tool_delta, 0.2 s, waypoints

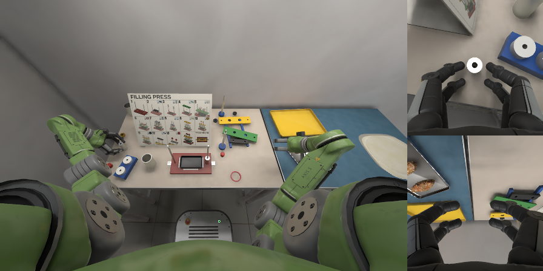R 398 581 338, 0 87 50, -100 0 0, 50, tips 18 -33 132, 18 33 132, -18 33 132, -18 -33 132. L -477 676 381, 50 86 7, 15 -1 -99, 38, tips 18 27 146, 18 -27 147, -18 -27 146, -18 27 147. Base. Camera 1550, 0 83 56, 100 0 0

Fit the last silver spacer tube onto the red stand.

R500499500500500500501t500500500i500500500m500500500r500500500 L503499496498477505499t500500500i500500500m500500500r500500500 B500500500
